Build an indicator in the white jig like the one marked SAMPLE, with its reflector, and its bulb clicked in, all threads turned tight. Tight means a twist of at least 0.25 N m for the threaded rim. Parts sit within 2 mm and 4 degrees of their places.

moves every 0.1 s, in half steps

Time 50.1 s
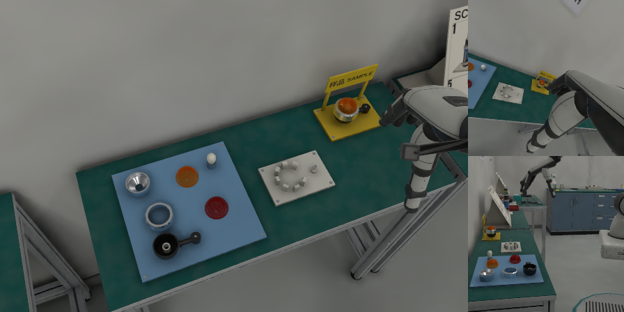C558 R574653349500600500498500600136t521485675i530648677m506649678r482650673l460647646e600576215

hold
hold
Ri501500500m501500500r500485502l500497502
Ri503500500m502500500r501441491l502469509
Rm503500500r502417458l509424494
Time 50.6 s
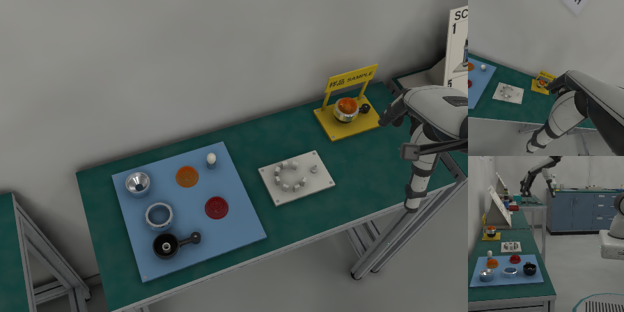C558 R574653349500600500498500600136t521485675i532648677m507649678r483605669l462624654e600576215

Ri502501500r503432425l510415454
Rr502471436l506448436
Ri501500500r501495468l501487452
R500500500r501500493l500502483
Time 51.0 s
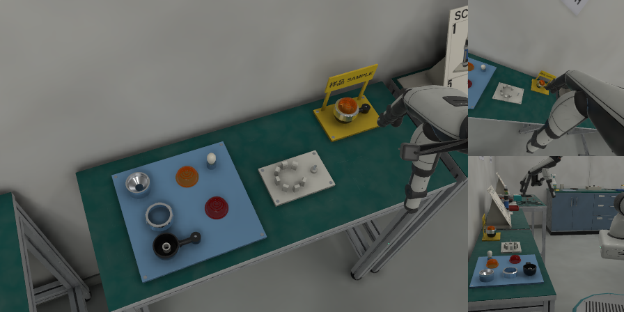C558 R574653349500600500498500600136t521484675i533647677m509649678r485557596l469554590e600576215

Ri500499500r501500497l501502492
R484504497500492500500t500506502i500494501m500494500
R461512491500478500500t500511501i500490500m500488500
R441518487500468500500t500511501i501494499m500488500
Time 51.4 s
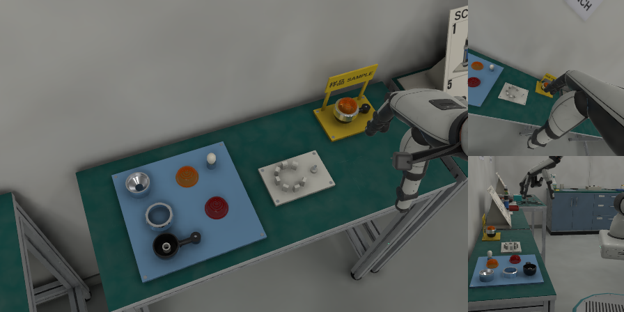C558 R568655348501600500487500599123t522493677i533636680m509640678r486557594l470555585e600576216

R431520487500466502500t500511500m500488500
R427520486500464502500t500511500i500494499m500488500
R425522486500462502500t500512500i500490500m500488500
R427522486500462502500t500511500i500489500m500488500
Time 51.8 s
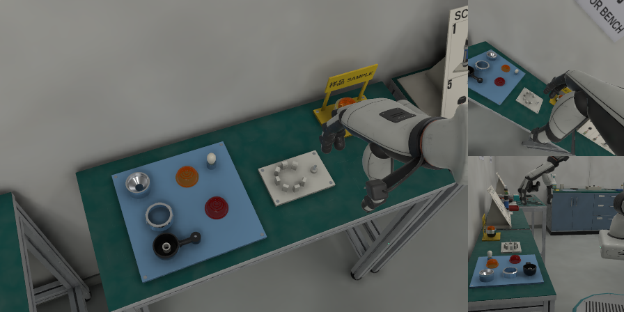C558 R552660345502600500460501592097t522507677i534627678m509625678r486557594l470555585e600575220

R425522484500462504500t500511500i500489500m500488500
R427522484500464504500t500510500i500489500m500488500
R425522486500462504500t500509500i500489500m500489500
R425522486500462504500t500509500i500490500m500495500
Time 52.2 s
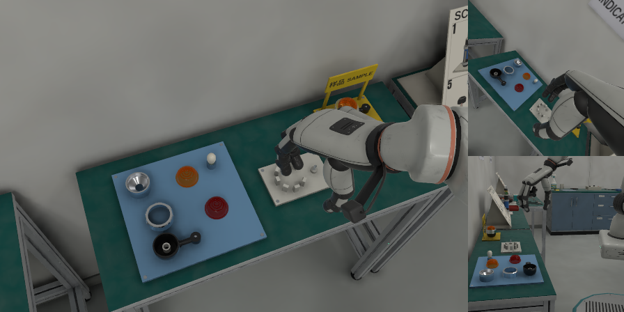C558 R535665342502600500436501577070t522520677i534612678m509610678r486557594l470555585e598575226

R427522486500464504500t500502500i500495500m500497500
R427520486500464504500t500503500i500497500
R427520486500462504500t500499500
R427522486500462504500t500504499i500496499m500498499r499501499l500500499
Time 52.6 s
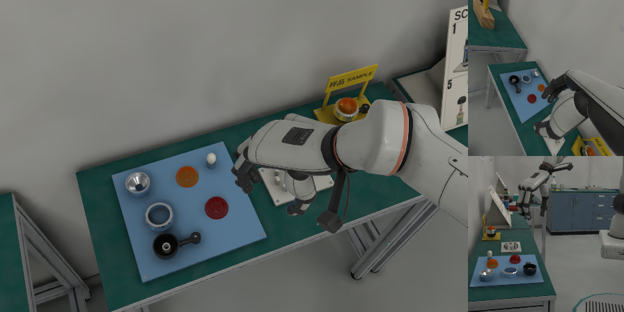C558 R519670339502600500417501556064t522522677i534608678m509608678r486557593l470555585e594575236

R427522484500462504500t500502500i500499500m500499500r499500500l501500500
R427520486500464504500t500503500i500499500m500499500l500500499
R427520486500464504500t500501500i500501500m500501500r500500501l500500501
R427522484500462504500
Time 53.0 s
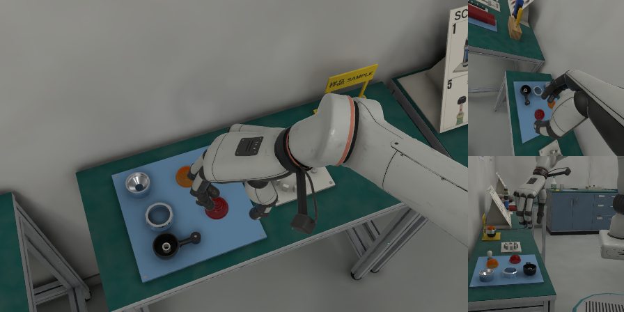C558 R504674337502600500406501534060t522525677i534607678m509607678r486557593l470555584e587576246

R427522484500464504500i500501500
R427522486500462504500l501500500
R429522486500462504500
R433528487498464502500
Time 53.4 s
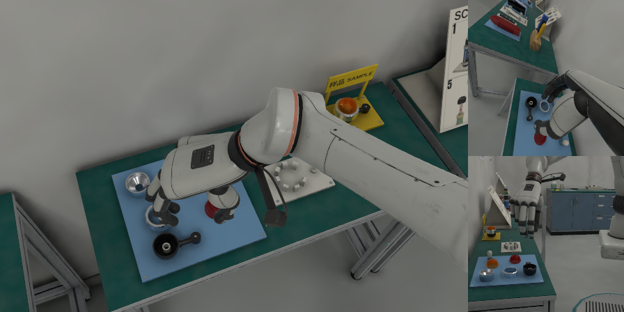C558 R486680334501600501400501502061t522526676i534608678m509608677r486557594l470556585e578581257

R433538487498464502500
R441548489500464504500
R453556490500462504500
R466562493500464502500
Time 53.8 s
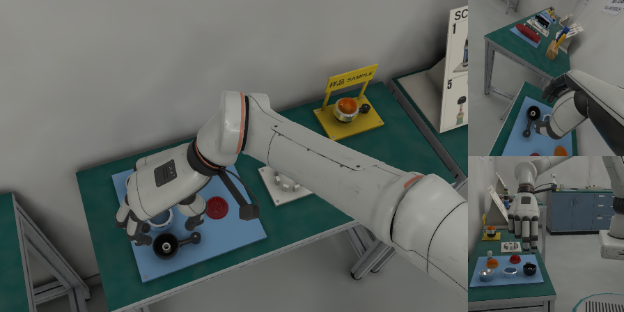C558 R474692331501600500403501474061t522526676i534608678m509608677r486557594l470556585e566589269

R480560494500470502500
R492542495500480502500
R500516498500492502500
hold
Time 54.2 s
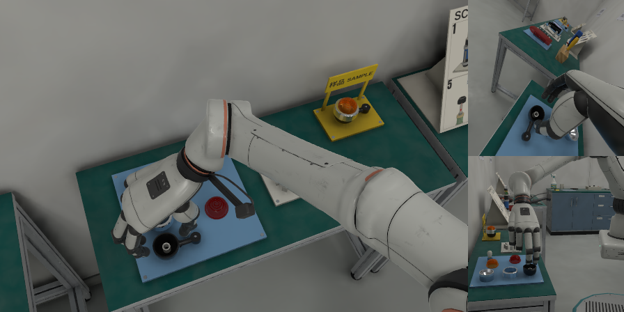C558 R472699331500600500408500462061t522526676i534608678m509608677r486557594l470556585e561594274

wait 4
R502496498
hold
hold
R502500498
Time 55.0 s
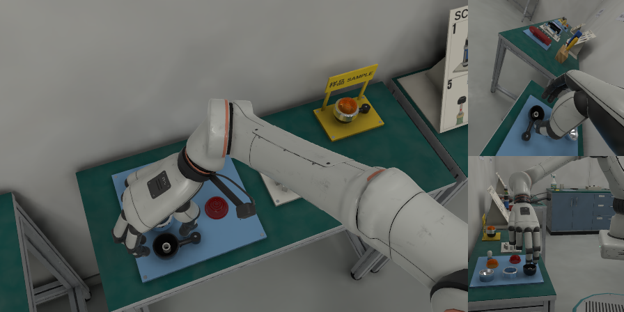C558 R472699331500600500407500462061t522526676i534608678m509608677r486557594l470556585e561594274

R504514502
R504530506
R504536504
R502530500
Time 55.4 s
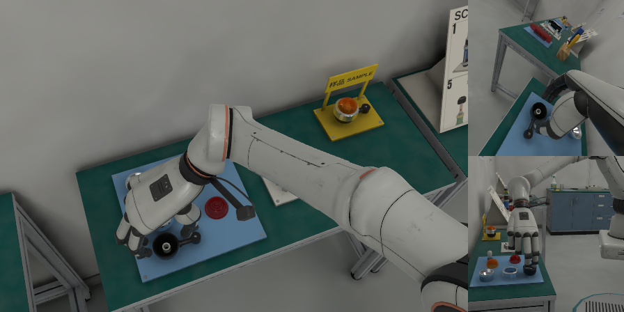C558 R473705332500600500407500462061t522526676i534608678m509608677r486557594l470556585e560596276

R502524498
R502520498500502500500
R502510498
hold
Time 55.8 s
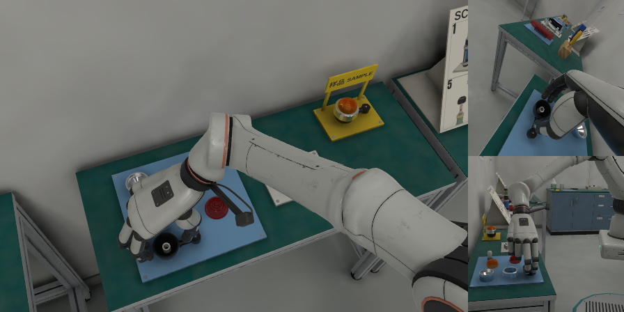C558 R473709332500600500407500463061t522526676i534608678m509608677r486557594l470556585e559598278

hold
Rt500505500i500494500m500495500
Rt500511500i500489500m500490500
Rt500511500i500488500m500489500
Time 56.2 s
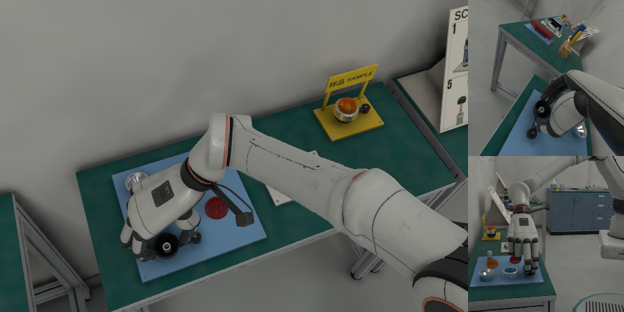C558 R473709332500600500407500463047t522533677i534601678m509601678r486557594l470556585e559598278

Rt500499500i500500499m500501500
Rt500501499i499499499m500502499r500500498l500500498
Rt500506498i499498499m500500499r500500496l501500496
Rt500506499r500500496
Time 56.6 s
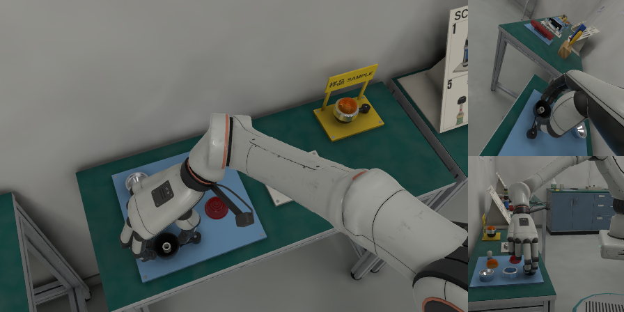C558 R473709332500600500407500463047t521533676i534601678m509601677r486557591l470556582e559598278

Rt500506499i500495499m500497499r500500496l501501496
Ri500494499r500500496l501501496
Rr500501496
Rm500497500r500501496l500501497
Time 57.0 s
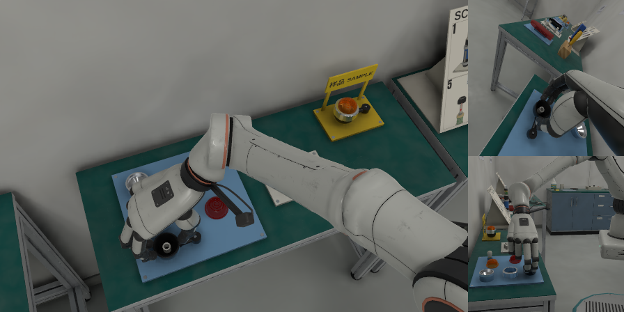C558 R473709332500600500407500463046t521533676i534601678m509601677r486557586l470557578e559598278

R502486498t501506499r500501496l500501497
R502466498r500501496l500501497
R508444503r500501496l500501497
R517430509
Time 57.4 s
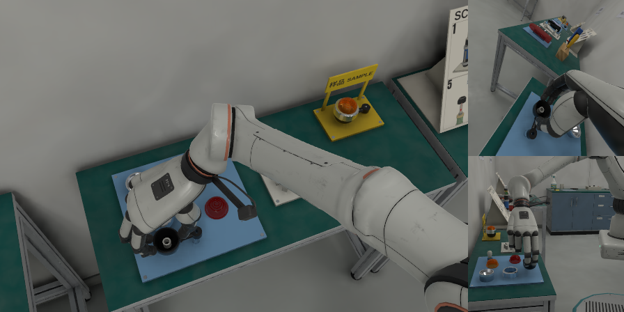C558 R474701333500600500407500463045t522533676i534600678m509600677r486558581l469558574e561595276

R538438525r499502498l500501498
R565466543
R582488555
R588498557r500502499
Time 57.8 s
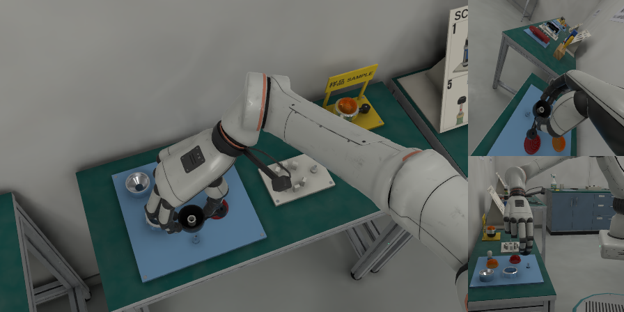C558 R485694341500600500407500463045t522533676i534600678m509600677r486560580l469559572e567593277

R588500557
R588500557
R586500557
R588500559
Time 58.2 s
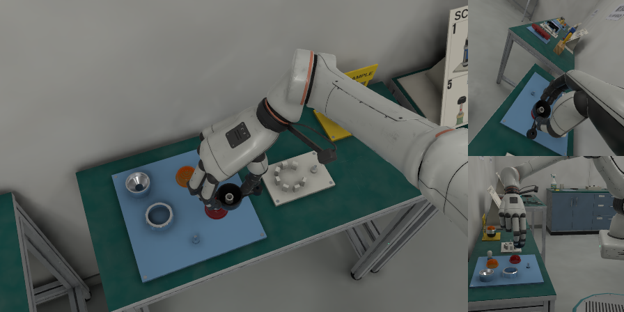C558 R506694355499600500407499463045t522533676i534600678m509600677r486561579l469559572e573594282

R588500557
R586500555
R588500557
R588500559
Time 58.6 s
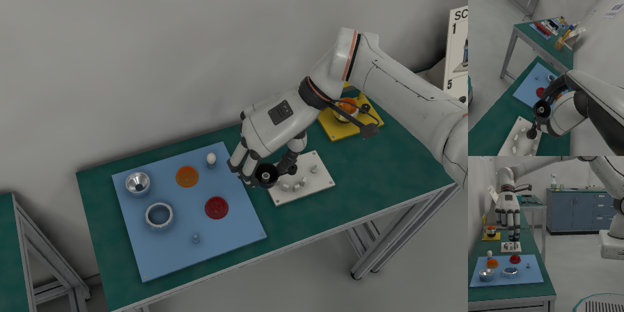C558 R523694366499600500407499463045t522533676i534600678m509600677r486561579l469559572e580598289

R580506552500498500500
R569518544
R550528530500500498500
R527534516
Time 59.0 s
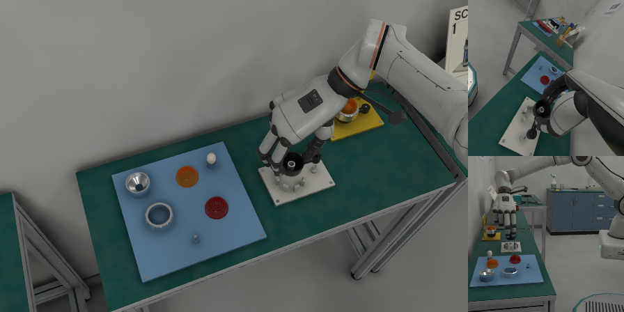C558 R538699376499600499407499463045t522533676i534600678m509600677r486561579l469559572e584604296

R510528505
hold
R502500498
hold
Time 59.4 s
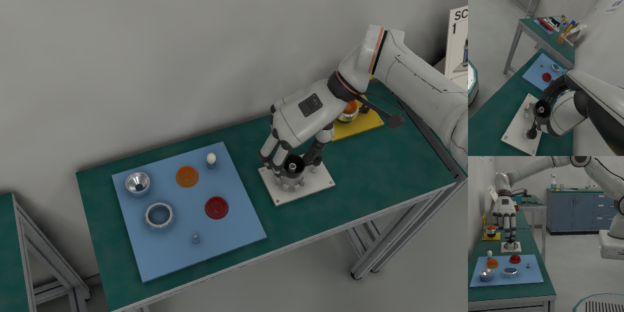C558 R538702376500600500407500463045t522533676i534600678m509600677r486561579l469559572e585605297

hold
R500504498
R502510496
R502514496500502500500
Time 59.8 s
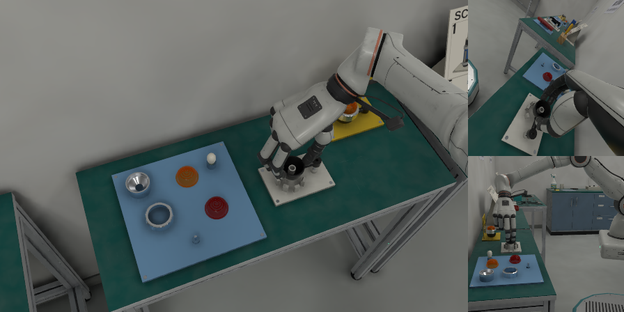C558 R538704376500600500407500463044t522534676i534600678m509599677r486561579l469559572e585605297

R502512498
R502512498t500504500i499497500m500498500
R502512498t500503500m500498500
Rt499501500
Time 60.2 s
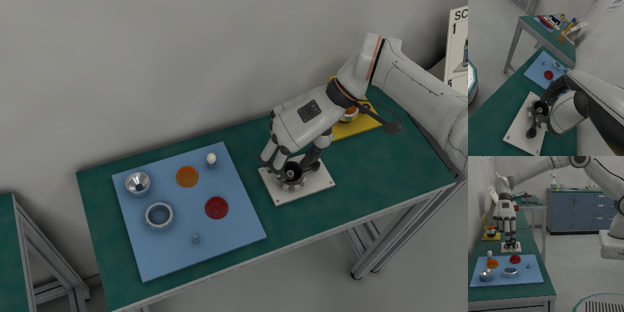C558 R539706376500600500407500463035t522539675i533595677m509597677r486561579l469559572e585606298

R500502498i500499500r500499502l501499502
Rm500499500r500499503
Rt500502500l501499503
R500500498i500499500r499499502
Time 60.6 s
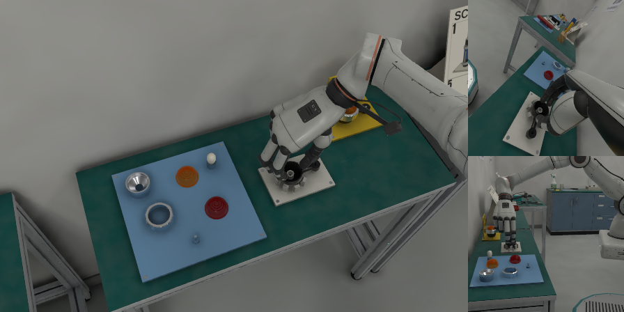C558 R538706376500600500407500463035t522539676i533594677m509596677r486560582l469558575e585606298

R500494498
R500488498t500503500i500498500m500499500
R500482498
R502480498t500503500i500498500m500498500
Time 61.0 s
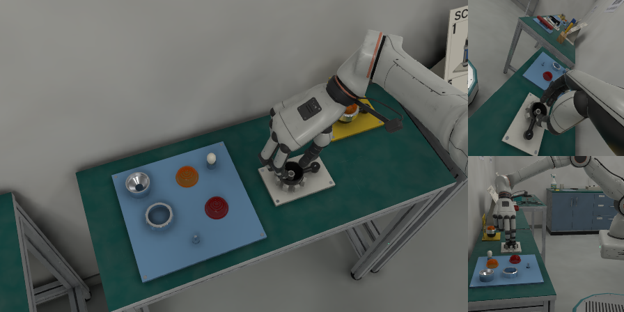C558 R538704376500600500407500463031t522541676i533592677m509595677r485559583l469558576e585605297

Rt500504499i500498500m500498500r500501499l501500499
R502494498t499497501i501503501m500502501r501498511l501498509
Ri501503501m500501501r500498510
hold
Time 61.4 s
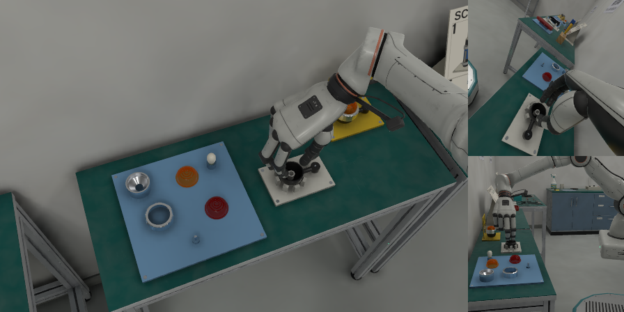C558 R538703376500600500407500463034t521540676i534594678m509595678r486557593l470556584e585605297

Rr500500502l500500502
hold
R496488498t500495500i500504500m500504500
R484466497t500490500i500510500m500509500
R462454495t500487500i500512500m500512500
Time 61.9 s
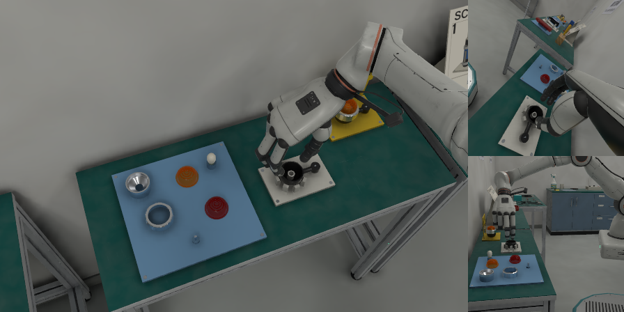C558 R536698376500600500407500463048t521532677i534601678m509601678r486557594l470556585e584604296

R433466491t500491500
R411486487
R403496488
R401498488
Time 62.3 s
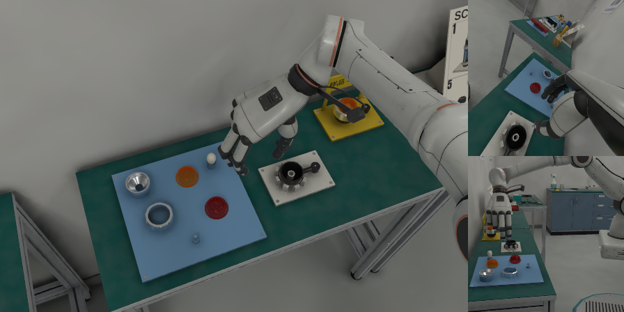C558 R516696374501600499407500463060t521525677i534607678m509607678r486557594l470556585e577606296

R399498488
R401498486
R401496486
R401498488
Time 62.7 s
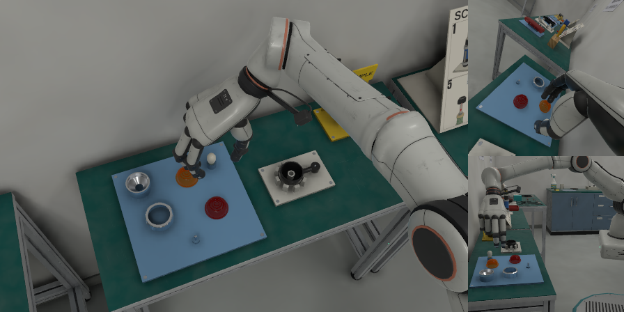C558 R494695371501600499407501463061t521525677i534607678m509608678r486557594l470556585e567611297

R401498488
R399498488502498502500
R401498488
R409500489
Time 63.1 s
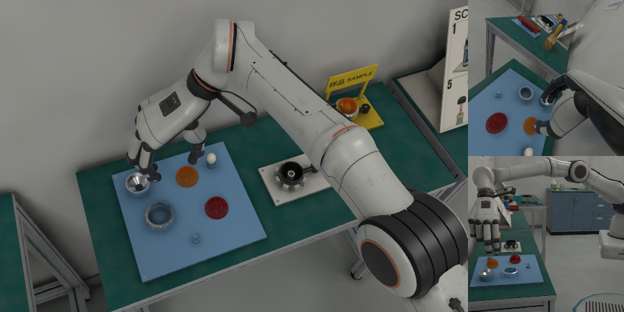C558 R472695369501600499407501462061t521525677i534607678m509608678r486557594l470556585e556623299

R428500492
R444498494
R448498496
R458504497
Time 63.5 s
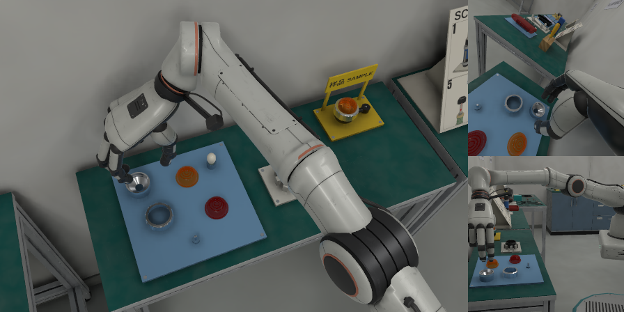C558 R460695368501600500407501462061t521525677i534607678m509608678r486557594l470556585e548638301

R474510496e481604511
R490506495
hold
hold
hold
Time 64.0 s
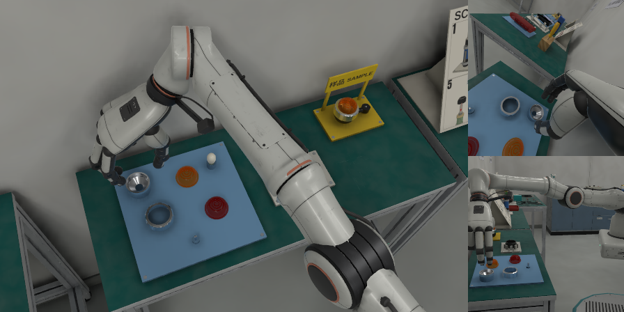C558 R456697368500600500407500463061t521525677i534607678m509608678r486557594l470556585e545651302

hold
R504500496
hold
hold
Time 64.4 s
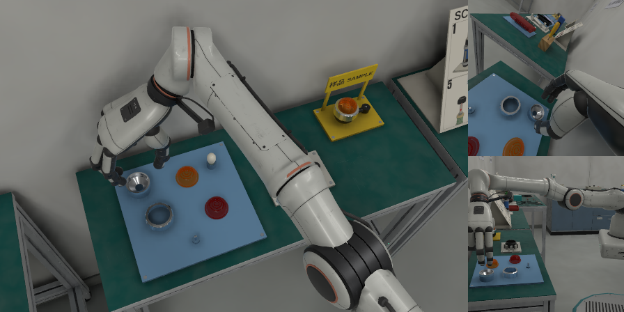C558 R457698368500600500407500463061t521525677i534607678m509608678r486557594l470556585e545653303

hold
R494512498e500486494
R494516498e500480494
Re502486496
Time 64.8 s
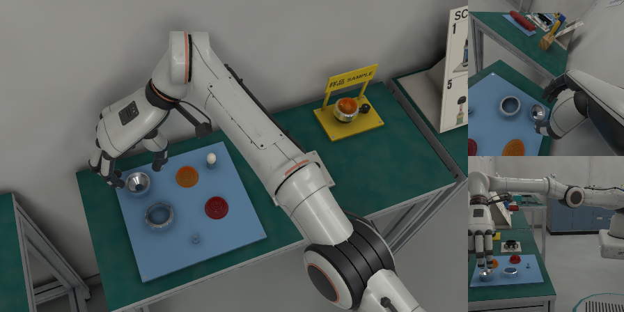C558 R456700367500600500407500463061t521525677i534607678m509608678r486557594l470556585e545651302

hold
hold
hold
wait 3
R502476496e504482494
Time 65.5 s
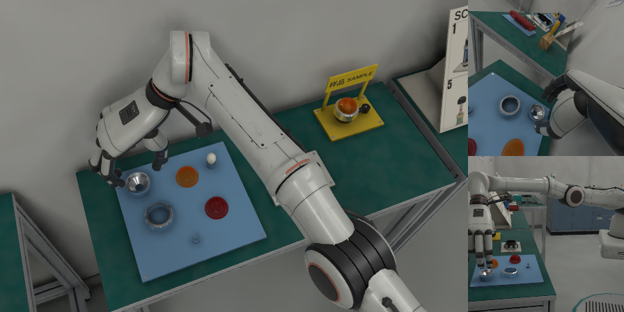C558 R456700368500600500407500463061t521525677i534607678m509608678r486557594l470556585e545650302

R504464494e502494496
R504472494502500502500e498506502
hold
R502500496
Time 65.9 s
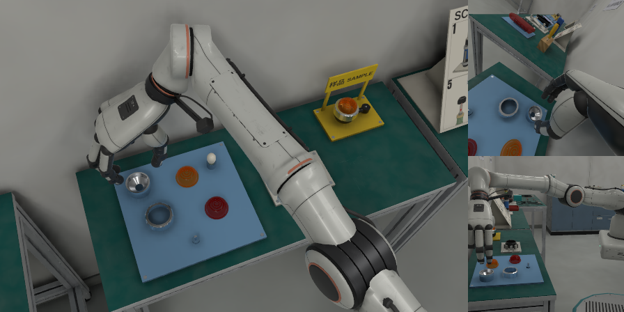C558 R456695367499600500407500463061t521525677i534607678m509608678r486557594l470556585e545649302

hold
hold
hold
R498520498e498496500
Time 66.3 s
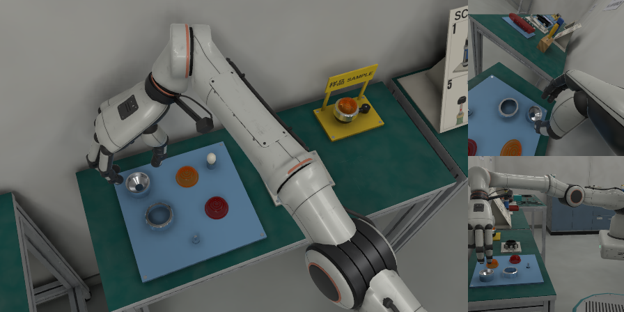C558 R456695367499600500407500463061t521525677i534607678m509608678r486557594l470556585e545649302

R496530500e496512498
R498520498e496520502
hold
hold
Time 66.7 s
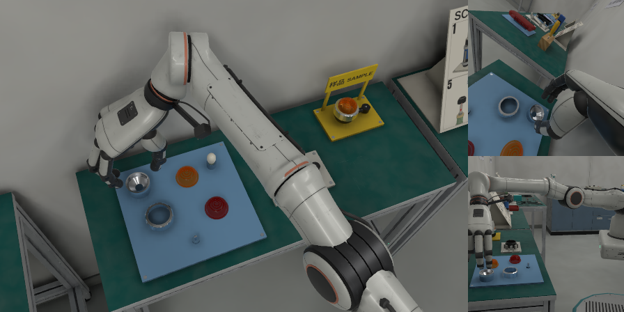C558 R455700368499600500407500463061t521525677i534607678m509608678r486557594l470556585e544651302

hold
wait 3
R506472494500502500500
R506464494
R504476494
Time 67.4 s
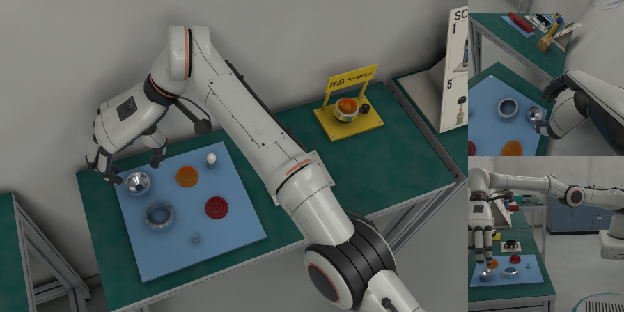C558 R455695367499600501407499463061t521525677i534607678m509608678r486557594l470556585e545650302

Re498492500
R502500496
hold
hold
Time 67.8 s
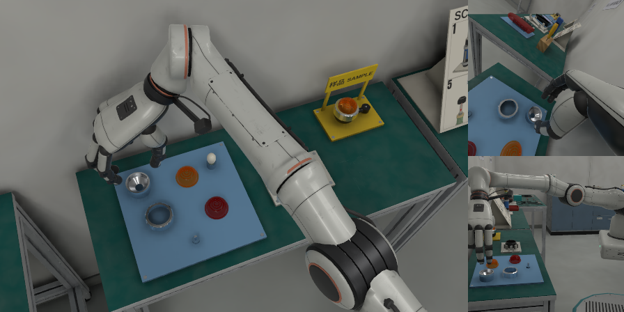C558 R455695367500600500407500463061t521525677i534607678m509608678r486557594l470556585e545648302

hold
R500522500
R498530502
hold
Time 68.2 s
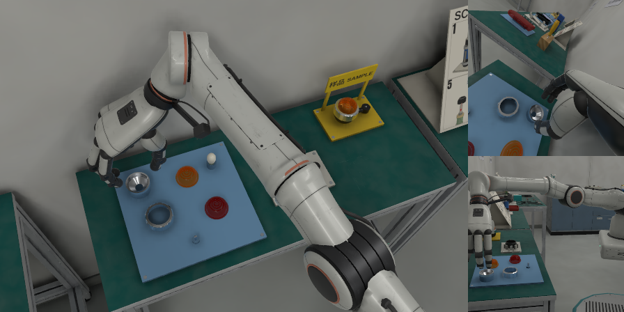C558 R455699368500600500407500464061t521525677i534607678m509608678r486557594l470556585e544650302

hold
hold
hold
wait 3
R504474494e507458492
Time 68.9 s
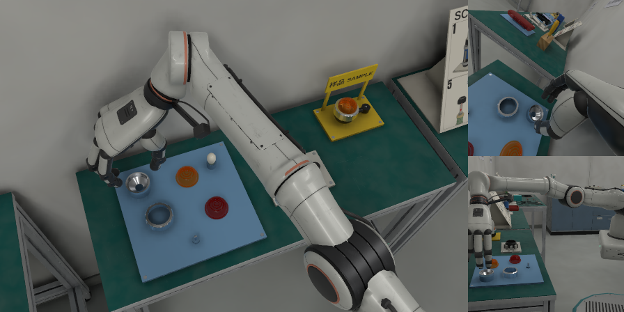C558 R454699368499600500407500464061t521525677i534607678m509608678r486557594l470556585e544650302

R505464492e507450491
Re504476494
R504500498500500500500e502502496
Re502504498
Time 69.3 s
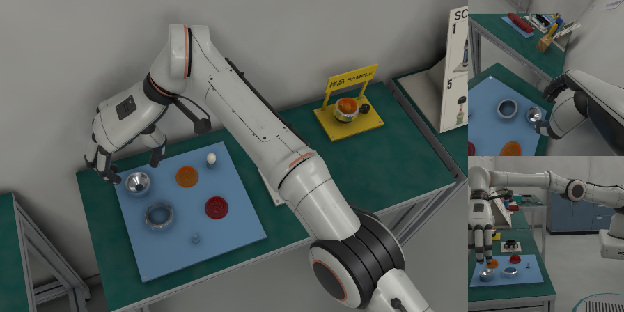C558 R455695367499600501407499464061t521525677i534607678m509608678r486557594l470556585e545643301

hold
R502496496
hold
R500512498e498518500
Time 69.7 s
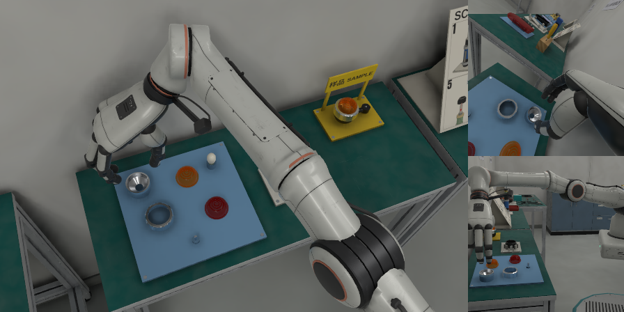C558 R455695367499600500407499464061t521525677i534607678m509608678r486557594l470556585e545644301

R498536502e494538502
R496554504e498536502
R498556502e498510500
R500548500e500494496
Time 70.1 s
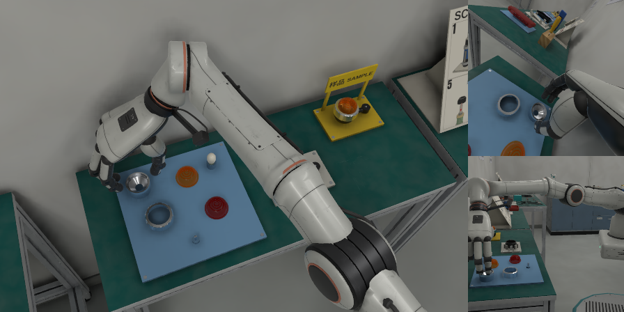C558 R454707368499600500407500464061t521525677i534607678m509608678r486557594l470556585e544649302

R500538500
R502522500
R502508498
hold
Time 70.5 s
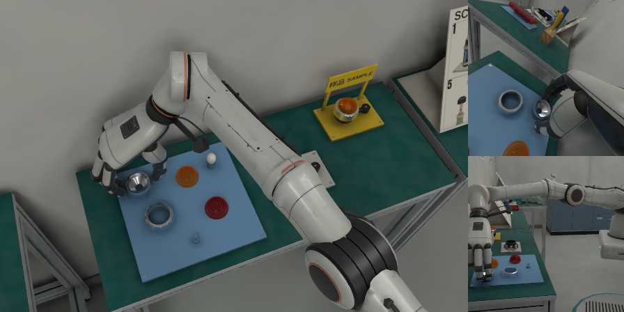C558 R454711368499600500407499463061t521525677i534607678m509608678r486557594l470556585e545648302

hold
Rt500507500i500494500m500495500
Rt500513500i500488500m500489500
Rt500512500i500488500m500488500
Rt500502500i499499500m500500499l500500499
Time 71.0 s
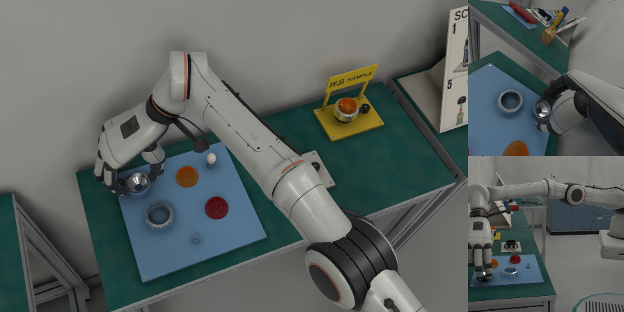C558 R454711368499600500407499464045t521533677i535599679m509598678r486557594l470556585e545648302

Rt501505498i499499498m500503499r500500497l501500497
Rt501507498m500502499r500500496l501501496
Rt501508498i499495499m500497500r500500496l501501496
Rt501507499r500500496l501501496
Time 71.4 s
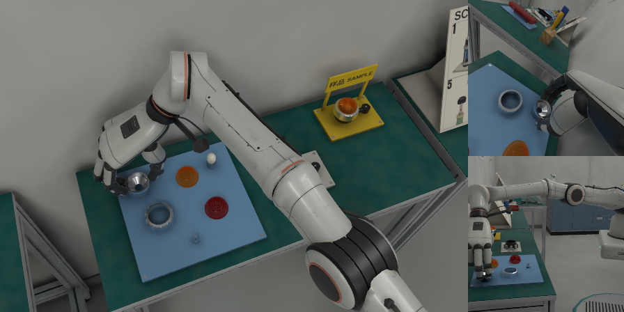C558 R454711368499600500407499464045t521534676i534601678m509600677r486557590l470557581e545648302

Rr500500496l501501497
Rt501507499r500501496l500501497
Ri500495499r500501496l500501497
Rr500501496l500501497
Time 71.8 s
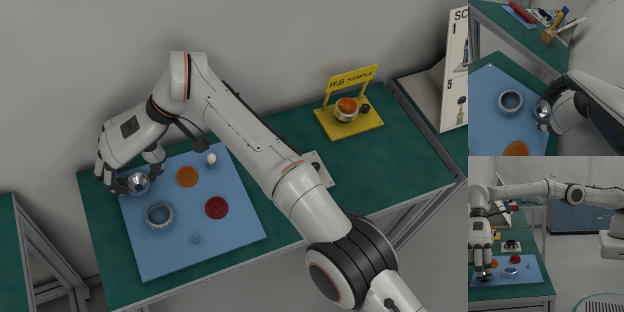C558 R454711368499600500407499463045t521533676i534600678m509599677r486558585l470558576e545648302

R502494498
R502474498r499501497l500501497
R502450496
R504436494e500510498
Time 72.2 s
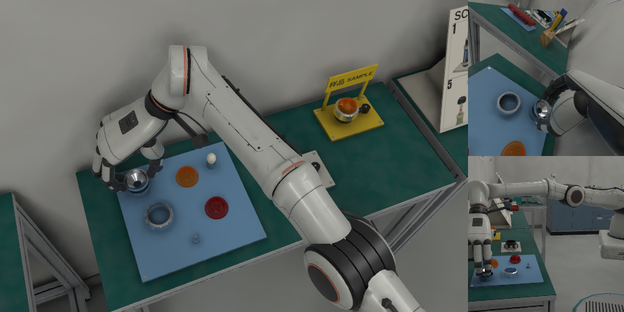C558 R453706368499600501407499464045t521533676i534600678m509599677r486559581l469559573e544650302

R506448494r500502499l500500499e500504498
R504476494500500500500
hold
hold
